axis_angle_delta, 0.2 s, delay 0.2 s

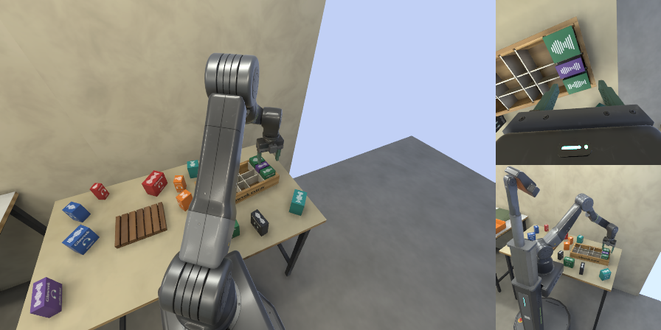R 475 -423 141, 1 0 -100, -16 -99 0, 77. Base. Camera -95 -38 769, 64 -32 -70, -44 -90 0

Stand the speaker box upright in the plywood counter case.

position: -11.4 -2.1 0.0; rotation: 0.00 0.02 -1.00 21.5
base: 0.0 0.0 0.0
